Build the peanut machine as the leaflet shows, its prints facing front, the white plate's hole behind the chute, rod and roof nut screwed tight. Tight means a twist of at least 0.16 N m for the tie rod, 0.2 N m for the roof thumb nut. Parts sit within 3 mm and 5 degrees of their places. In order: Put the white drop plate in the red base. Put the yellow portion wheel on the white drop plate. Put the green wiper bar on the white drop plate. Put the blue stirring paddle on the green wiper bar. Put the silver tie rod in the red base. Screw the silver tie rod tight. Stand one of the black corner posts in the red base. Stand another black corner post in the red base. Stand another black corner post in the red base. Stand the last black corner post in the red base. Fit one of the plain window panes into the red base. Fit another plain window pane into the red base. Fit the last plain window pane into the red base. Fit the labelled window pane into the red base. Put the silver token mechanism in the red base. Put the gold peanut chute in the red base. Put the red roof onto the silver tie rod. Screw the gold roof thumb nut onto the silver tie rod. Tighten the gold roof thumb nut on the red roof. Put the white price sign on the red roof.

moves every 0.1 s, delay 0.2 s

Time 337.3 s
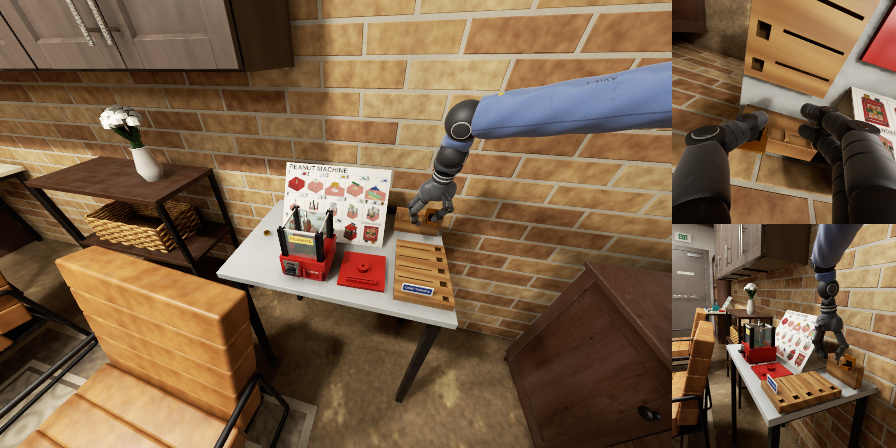C537 R584617418502598522400502500041t500468677i515531678m485531678e648502322 E504537

R513499512
R506499506500500499500
R501499502
hold
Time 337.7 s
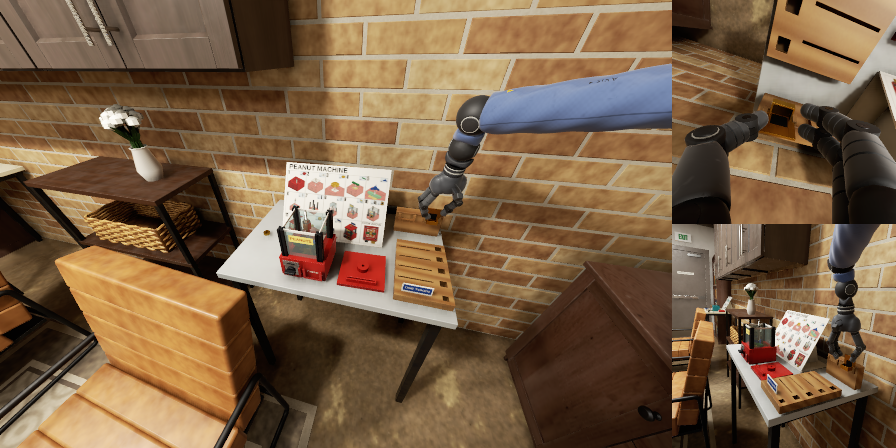C537 R592616425502598522400502500041t500468677i515531678m485531678e648503322 E504537

R499500500
hold
hold
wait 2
R499499499
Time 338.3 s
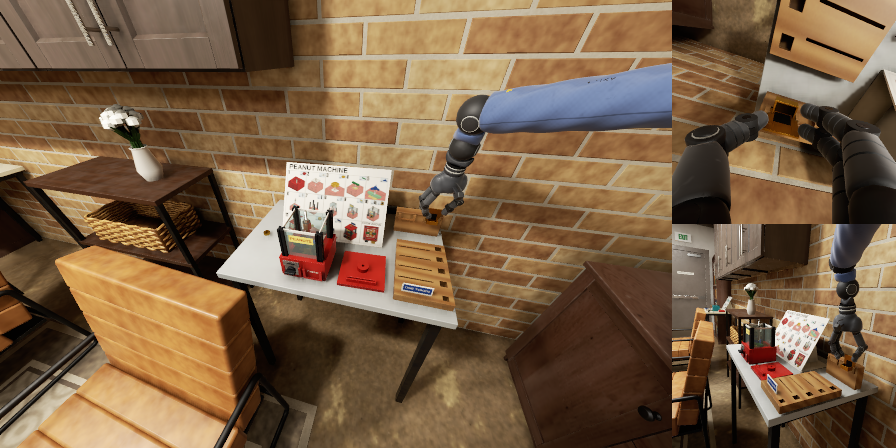C537 R593616425503598521400503500041t500468677i515531678m485531678e648503322 E504537

hold
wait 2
R498509500501500500500t500495500i500505500m500505500
R498518499
R498522499i500504500e507512499
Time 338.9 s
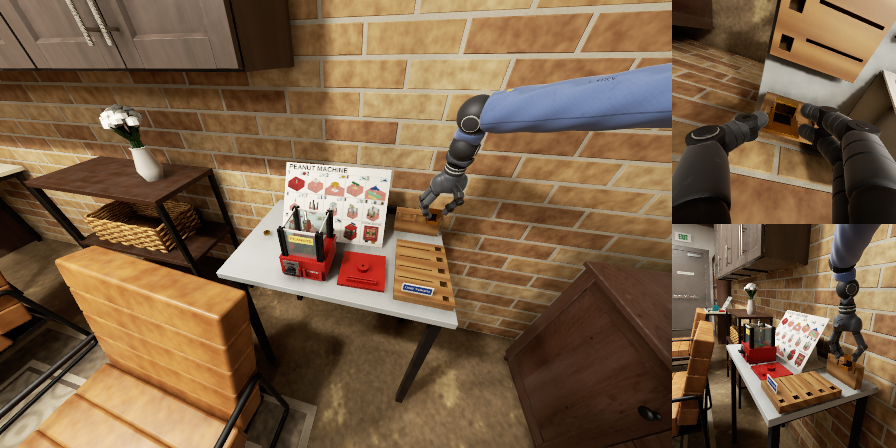C537 R593616425503598522400503500041t500467677i515531678m485531679e649504322 E504537

R498519500e507510498
R498516500501499500500e507510498
R499513500
R499508499500500500500
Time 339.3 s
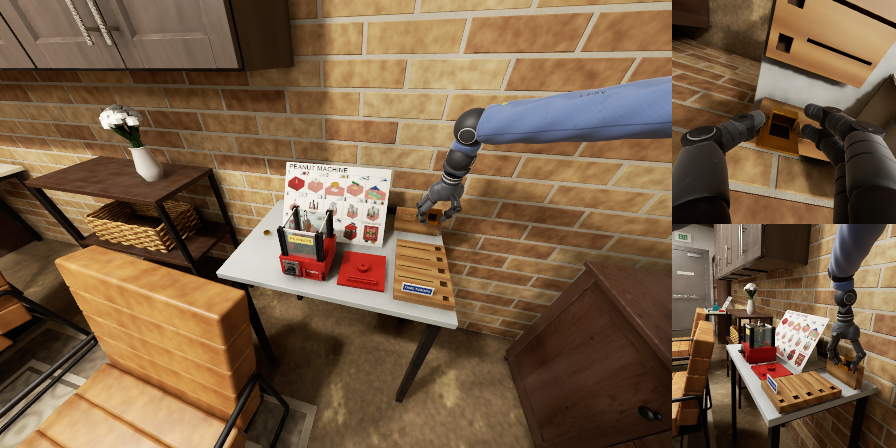C537 R592626424503597523400503499050t500463677i515536678m485536679e649507323 E504537

R499502500
hold
hold
Rt500512500m500491500
Rt500510501m500492501
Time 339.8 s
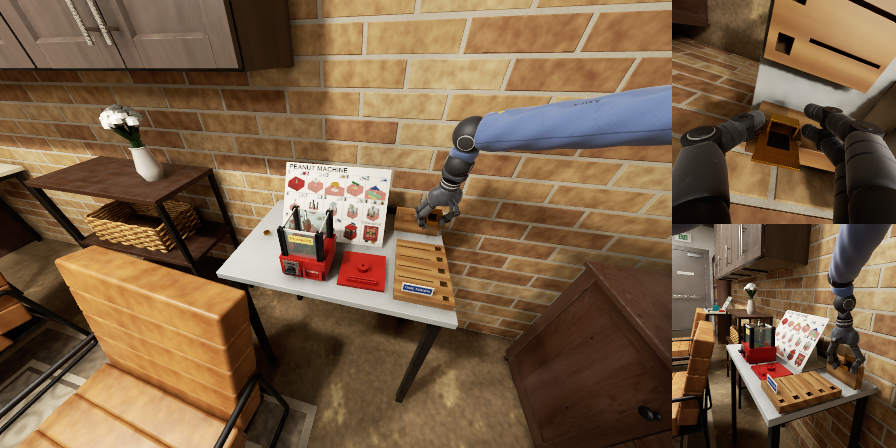C537 R592628424503597523400503499050t500463677i515536678m485536679e649508324 E504537

Rt500510501m500492500
Rt500511500m500491499
Rt500512499m500490499
Rt500513498
